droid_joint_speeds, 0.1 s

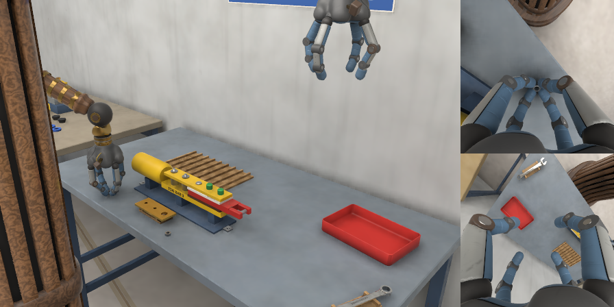R joints 72 88 -84 120 92 -96 -42, 569 -377 525, 0 0 -100, 0 100 0, 102, tips 0 -61 179, 61 0 179, 0 61 179, -61 0 179. L joints 89 63 -145 112 36 -60 55, 338 365 19, 0 0 -100, -100 -5 0, 14, tips 0 16 179, 18 0 178, -1 -18 179, -18 -1 179. Torso joints 634. Base. Camera -339 -927 735, 65 65 -38, 71 -71 0

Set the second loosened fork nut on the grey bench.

[0.00, 0.00, 0.00, 0.00, 0.00, 0.00, 0.00, 0.48, 0.000, 0.000, 0.000, 0.000, 0.000, 0.000, 0.000, 0.000, 0.000, 0.000, 0.000, 0.000, 0.01, 0.03, 0.01, 0.06, 0.01, -0.03, 0.01, 0.92, 0.000, 0.000, 0.000, 0.016, 0.001, 0.003, 0.000, -0.017, 0.002, 0.000, 0.000, 0.000, 0.000, 0.000, 0.000, 0.00]
